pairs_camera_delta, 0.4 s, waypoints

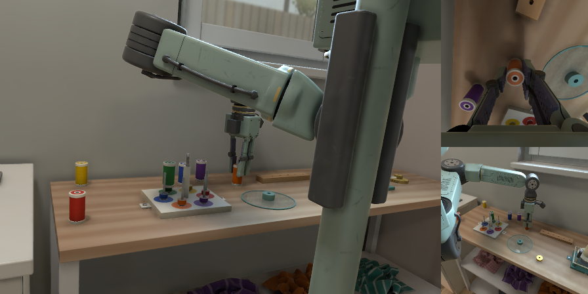R 49 58 971, -9 98 18, 73 19 -65, 26. Base. Camera 280, 9 -98 -18

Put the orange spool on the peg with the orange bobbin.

position x=-27 y=-56 z=-128 grip=-4 | base forward=+0 left=+0 turn_left=+0.0
